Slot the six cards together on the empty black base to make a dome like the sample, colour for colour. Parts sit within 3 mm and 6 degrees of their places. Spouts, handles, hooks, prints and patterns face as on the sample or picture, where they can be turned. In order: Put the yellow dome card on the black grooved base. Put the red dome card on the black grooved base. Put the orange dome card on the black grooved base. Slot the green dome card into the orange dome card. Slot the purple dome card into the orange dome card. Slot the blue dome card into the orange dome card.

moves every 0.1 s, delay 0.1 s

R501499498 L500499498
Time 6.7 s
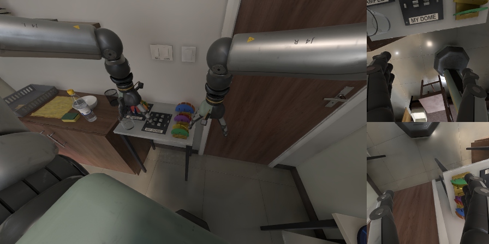C548 R526601334500600500409500542126t500425645i523574647m500574647r477574647e577511281 L444603355501600500591500459126t500576645i523426647m500426647r477426647e390511307

R504500496500498500500t500503500i500496500m500496500r500496500 L498499494e499498498
R509500494500495500500t500507500i500493500m500493500r500493500 L495499487e496495491
R518501489500492500500t500510500i500490500m500490500r500490500 L492499478e493492484
R526502485500488500500t500511500i500490500m500490500r500490500 L489498471e488494478
R531503482500485500500t500509500i500489500m500489500r500489500 L487498468e486496475
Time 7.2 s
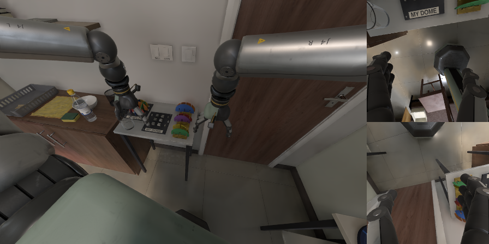C548 R533602330500600500405500530112t500434646i523563647m500563647r477563647e584510278 L441603347501600501591500459126t500576645i523426647m500426647r477426647e386509300

R533503482500484500500t500507500i500489500m500489500r500489500 L486499467e487496474
R532503482500484500500t500506499i500489499m500489499r500489499 L487499468e486499475
R533503482500484500500t500506499i500489499m500489499r500489499 L486499468e489495472
R533503482500484500500t500507500i500489500m500489500r500489500 L488499473e494492474
R534503481500484500500t500508499i500489500m500489500r500489500 L491499478e496495480
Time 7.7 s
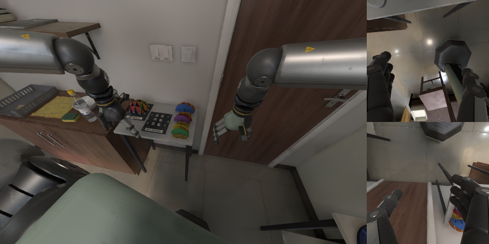C548 R551605321500600500400500500086t500443645i523547646m500547646r477547646e599508269 L433603331501600501591499459126t500576645i523426647m500426647r477426647e379507284

R533503482500484500500t500509499i500488500m500488500r500488500 L496499486
R532503483500484500500t500510500i500488500m500488500r500488500
R532504483500485500500t500510500i500488500m500488500r500488500
R533504482500484500500t500510500i500488500m500488500r500488500
R533503481499484500500t500510500i500488500m500488500r500488500e518498477
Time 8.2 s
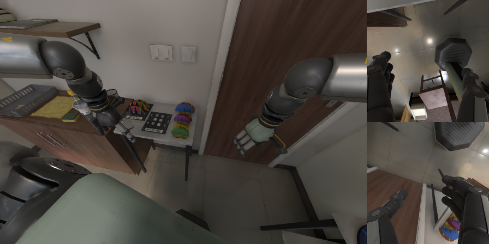C548 R568607312499600501405500470058t500456645i523531647m500531647r477531647e612508256 L432603328501600500591499459126t500576645i523426647m500426647r477426647e378506281

R532502481500484499500t500510500i500488500m500488500r500488500
R533502481500484499500t500511500i500488500m500488500r500488500
R533504482500484500500t500512500i500493500m500493500r500493500
R532504483500484500500t500512500i500495500m500495500r500495500
R531503483500485500500t500512500i500496500m500496500r500496500
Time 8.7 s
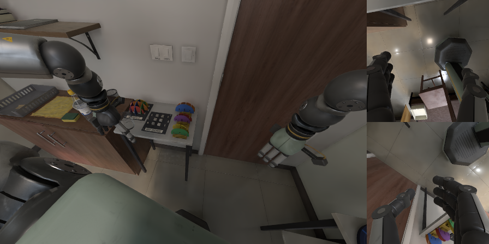C548 R586609302500600500418500442029t500470645i523517647m500517647r477517647e622509243 L432603328501600500591499459126t500576645i523426647m500426647r477426647e378507281

R525502486500488500500t500512500e513508482
R517501490500492499500t500504500i500499500m500499500r500499500e510510490
R508501494499495499500t500507498i500495499m500495499r500495499
R503500497t500502500i500499500m500499500r500499500
R500499499500500500500t500505500
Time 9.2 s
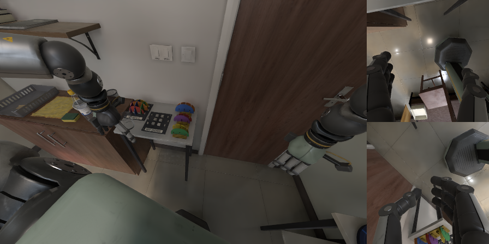C548 R594610298500600500427500431014t500481644i523512646m500512646r477512646e626513237 L432603328501600500591500459126t500576645i523426647m500426647r477426647e378506281

hold
Rt500504498i500499499m500499499r500499499
Rt500510496i500495498m500495498r500495498
Rt500501500i500501500m500501500r500501500 L500499498
R501499498 L499498497
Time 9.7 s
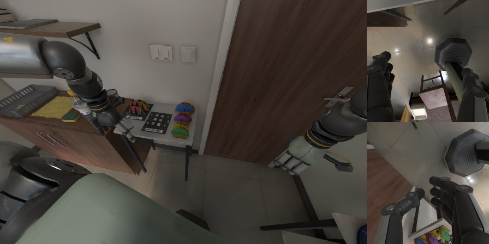C548 R594610298500600500427500432005t500488643i523510645m500510645r477511645e626513237 L432603328501600500591500459126t500576645i523426647m500426647r477426647e378506281

hold
L500499498
Rt500499501
R500499499
B501501501
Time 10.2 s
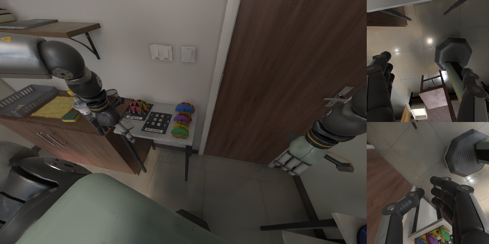C548 R594610298500600500427500432011t500484645i523513646m500513646r477513646e627513236 L432603327501600500591500459126t500576645i523426647m500426647r477426647e377506281

B505505508
B512514521
B521524535
B528533546
B533539555
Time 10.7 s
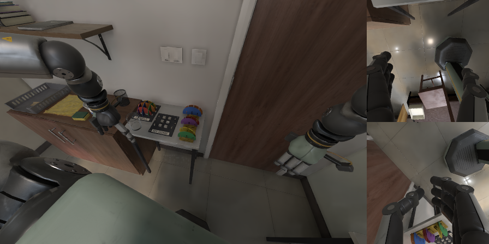C548 R594610299499600500427500432012t500484645i523513646m500513646r477513646e625513238 L431603328500600501591500459126t500576645i523426647m500426647r477426647e377507283

B537546564
B539548567
B539548568
B539548570
B536544564
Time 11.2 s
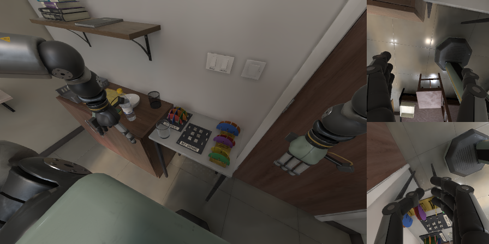C548 R594609298500600500427500432012t500484645i523513646m500513646r477513646e628513229 L432603327501600500591500459126t500576645i523426647m500426647r477426647e380506280

B533540558
B528534548
B521525536
B514515523
B505505509
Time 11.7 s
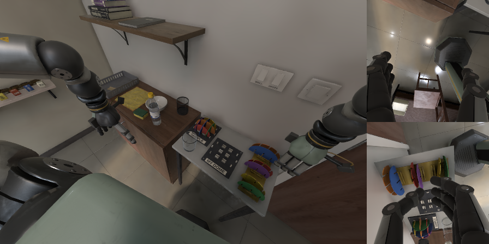C548 R595609297500600499427500432012t500484645i523513646m500513646r477513646e628512234 L432603326501600500591499459126t500576645i523426647m500426647r477426647e379506278

hold
hold
hold
hold
hold
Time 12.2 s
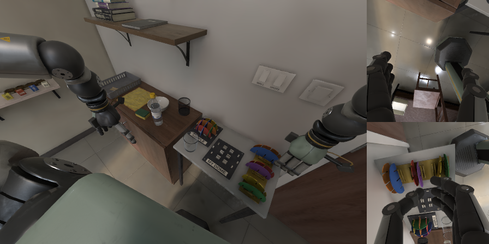C548 R594609298500600500427500432012t500484645i523513646m500513646r477513646e626513237 L432603328501600500591500459126t500576645i523426647m500426647r477426647e377506281

hold
hold
hold
hold
R497507498498501500500
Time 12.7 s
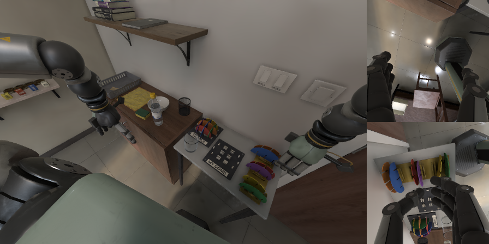C548 R594609298500600500427500432012t500484645i523513646m500513646r477513646e626513236 L432603327501600500591500459126t500576645i523426647m500426647r477426647e377506281

R493515498495502501500
R490521497493504501500
R488526496492505501500
R487527495492504501500
R487527495492504501500
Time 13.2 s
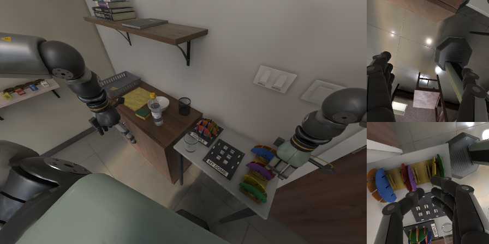C548 R589621296498599487423490437012t500484645i523513646m500513646r477513646e624518248 L432603327501600500591500459126t500576645i523426647m500426647r477426647e378506281

R487528495491505501500
R488527495491505501500e490515526
R491522496493504501500e491512520
R494515497496502501500
R496508497498501501500
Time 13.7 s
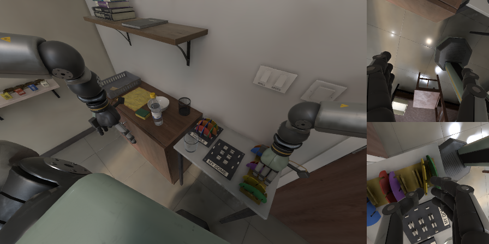C548 R583634294495596473419480445012t500484645i523513646m500513646r477513646e620525259 L432603327501600500591499459126t500576645i523426647m500426647r477426647e378506280

hold
hold
hold
R501505500
R501511501
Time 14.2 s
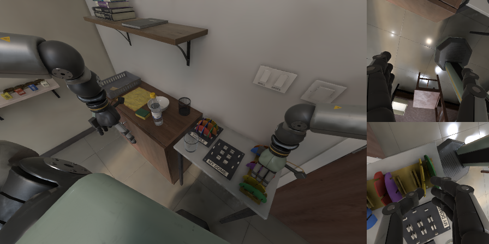C548 R583636294494596473419480446012t500484645i523513646m500513646r477513646e620526260 L432603327501600500591500459126t500576645i523426647m500426647r477426647e378506281

R501515501
R501515500e500514506
R501514499500501499500e503516504
R500512499e503516503
R501511499
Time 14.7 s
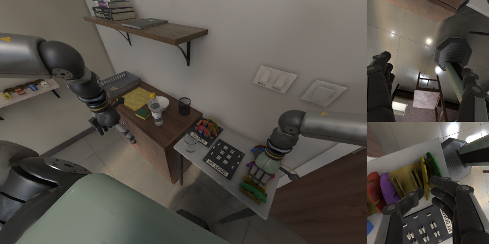C548 R583644295494596472418480446012t500484645i523513646m500513646r477513646e620534263 L432603327501600500591499459126t500576645i523426647m500426647r477426647e377506281

R501509499
R501504500
hold
hold
R500500498t500502500i500499500m500499500r500499500
Rt500505500i500496500m500496500r500496500
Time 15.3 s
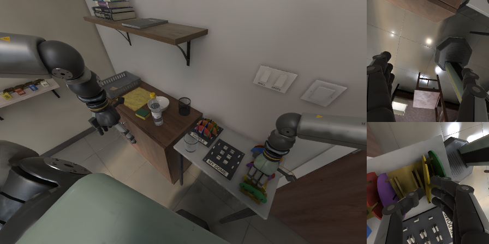C548 R583646295495596473418480446011t500484645i523513646m500513646r477513646e620536263 L432603327501600500591500459126t500576645i523426647m500426647r477426647e378506281

Rt500505500
Rt500505500i500496500m500496500r500496500
Rt500505500i500496500m500496500r500496500
Rt500505500i500496500m500496500r500496500
R500498499t500501500i500496500m500496500r500495500
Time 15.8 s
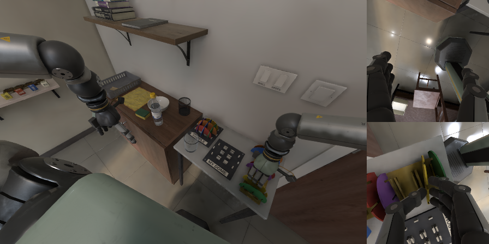C548 R583646295495596473418480446001t500490645i523509646m500509646r477509646e620536263 L432603327501600500591500459126t500576645i523426647m500426647r477426647e378506281

R500490499t500505498i500498499m500498499r500498499
R501480499t500514493i500494497m500494497r500494497
R500467502t500523487i500490495m500490495r500491495
R498458506t500525485i500488494m500488494r500488494
R494456517500499500500
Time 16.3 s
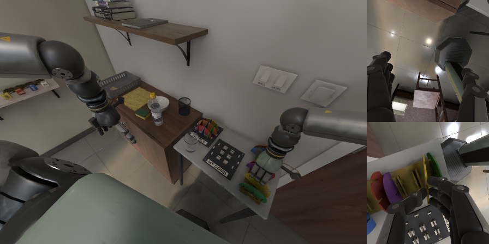C548 R583636296495596473418480446000t500492645i523507646m500507646r477507646e620528260 L432603327501600500591500459126t500576645i523426647m500426647r477426647e377506281

R489462529501497500500i500487494e477477515
R484479540501494499500t500523487
R482495546501492498500
R481507548501491498500
R481511549502492498500
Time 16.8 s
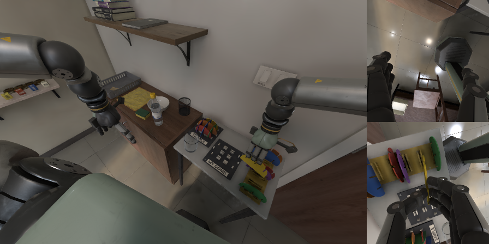C548 R576624316499596474423482438000t500492644i523507646m500507646r477507646e602523275 L432603327501600500591500459126t500576645i523426647m500426647r477426647e378506281

R482513547502493498500
R483513545502494499500
R484518541503494499500
R487522534503494499500
R494521519
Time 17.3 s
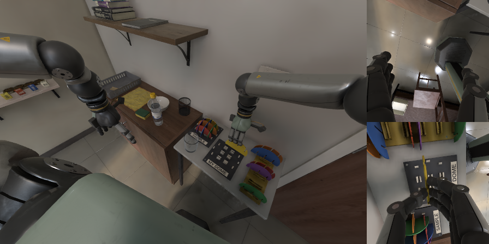C548 R566632341504597476431486429000t500492644i523507646m500507646r477507646e577534290 L432603327501600500591500459126t500576645i523426647m500426647r477426647e378506280

R498518507
R501510500
hold
hold
hold
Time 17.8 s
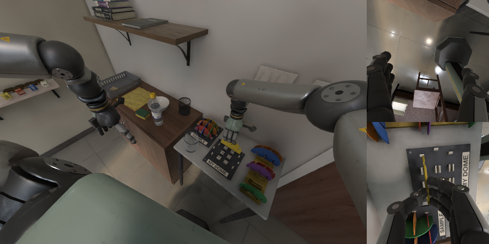C548 R565639345505597478433487427000t500492644i523507646m500507646r477507646e575539292 L432603327501600500591500459126t500576645i523426647m500426647r477426647e378506280

R500504498501500498500
R500509498
R500510497501499498500
R500509497
R500509498500500500500
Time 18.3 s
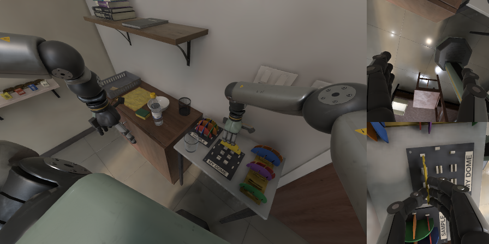C548 R565642344508597479433490427000t500492644i523507646m500507646r477507646e574541292 L432603327501600500591499459126t500576645i523426647m500426647r477426647e378506280

R501508499
R500507498
R500506498
hold
hold
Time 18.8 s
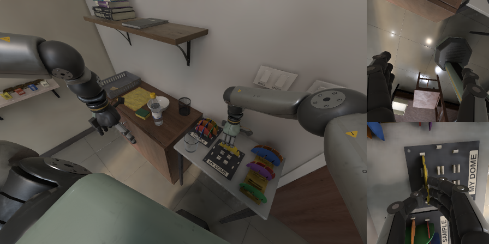C548 R565646344508597478433489427000t500492644i523507646m500507646r477507646e574543293 L432603327501600500591499459126t500576645i523426647m500426647r477426647e378506280

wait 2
Rt500517491i500491496m500491496r500491496
Rt500506498i500497499m500497499r500497499
Rt500499500i500501500m500501500r500501500
hold
Rt500499500i500501500m500501500r500501500
hold
Rt500497500i500503500m500503500r500503500
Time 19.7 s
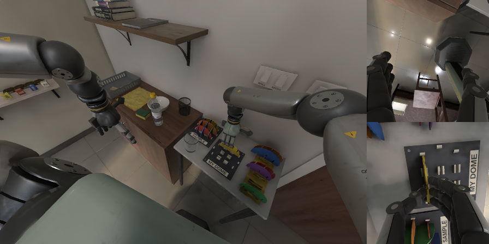C548 R565647344508597478433489427002t500490645i523509646m500509646r477509646e574544293 L432603327501600500591499459126t500576645i523426647m500426647r477426647e378506280

Rt500494500i500505500m500505500r500505500
Rt500493499
Rt500496500i500503500m500503500r500503500
R501497499
R501491499
R501484498
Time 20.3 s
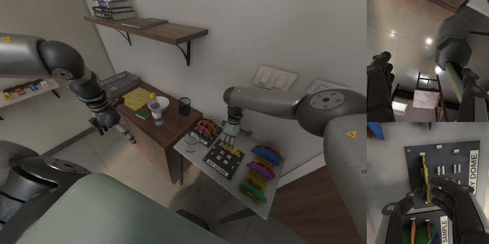C548 R565646344508597478433489427012t500484645i523514646m500514646r477514646e574543293 L432603327501600500591499459126t500576645i523426647m500426647r477426647e378506280

R502474497
R505468495e503476495
R515472487500500502500
R525481477500501505500
R533490471500501508500
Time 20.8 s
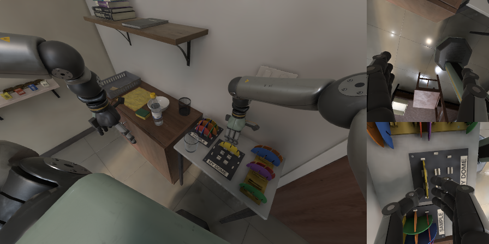C548 R570633341506598479433488427012t500484645i523514646m500514646r477514646e585531287 L432603327501600500591499459126t500576645i523426647m500426647r477426647e378506280

R537497469500501508500
R538500468499501508500
R537499468499501508500
R536499468500501508500
R536500468500501508500
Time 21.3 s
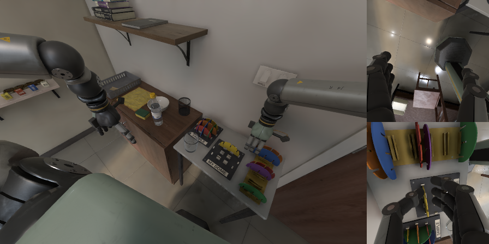C548 R588631324491597479434478428012t500484645i523514646m500514646r477514646e610528271 L432603327501600500591499459126t500576645i523426647m500426647r477426647e377506280

R535503470500501507500
R529506475500501506500e524510477
R517509485e514512488
R508511493
R501507498
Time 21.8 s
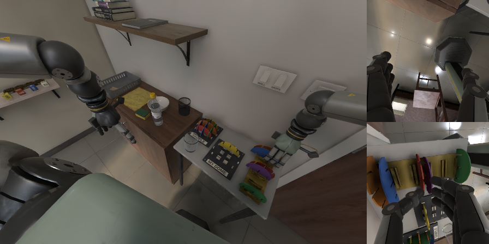C548 R602634313481596479436472429012t500484645i523514646m500514646r477514646e621532260 L432603327501600500591500459126t500576645i523426647m500426647r477426647e377506281

R499502499500500500500
hold
hold
R501506498
R501513498
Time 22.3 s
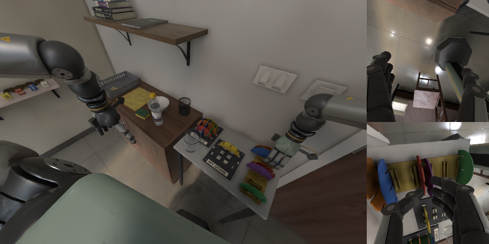C548 R602636312481596479436472429012t500484645i523514646m500514646r477514646e622533260 L432603327501600500591500459126t500576645i523426647m500426647r477426647e377506281

R500515498
R500513499
R501510500
R502509501
R503509502e499513505
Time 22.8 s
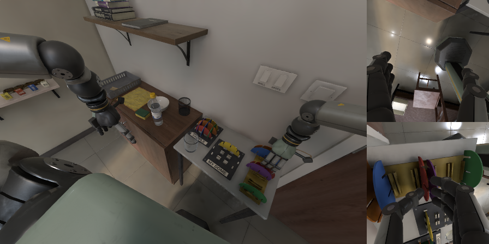C548 R603643312480596479436471429012t500484645i523514646m500514646r477514646e622538262 L432603327501600500591500459126t500576645i523426647m500426647r477426647e377506280

R503508502e500515504
Re499508503
hold
hold
Rt500502500i500499500m500499500r500499500
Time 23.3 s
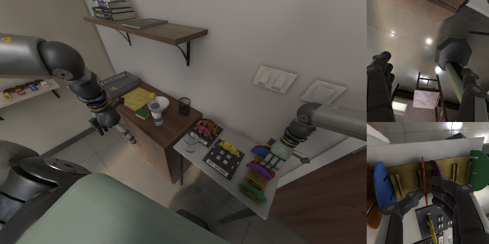C548 R604646313481596479436471429012t500484645i523514646m500514646r477514646e622541262 L432603327501600500591500459126t500576645i523426647m500426647r477426647e377506280

Rt500505500i500496500m500496500r500496500
hold
Rt500505500i500495500m500496500r500496500
R500500499t500505500i500495500m500496500r500495500
Rt500505500i500495500m500496500
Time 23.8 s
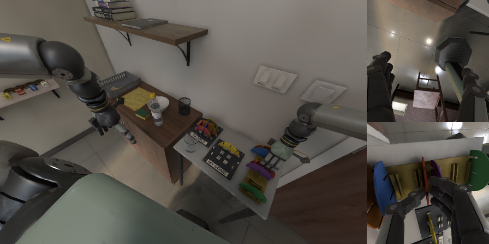C548 R604646313481596479436472429003t500489645i523510646m500510646r477510646e622541262 L432603327501600500591500459126t500576645i523426647m500426647r477426647e377506281

Rt500505500i500495500m500495500r500495500
Rt500501500i500499500m500499500r500499500
Rt500510495i500495498m500496498r500495498
Rt500519489i500491495m500492495r500491495
Rt500525485i500487493m500488494r500487494
R500498499r500488494
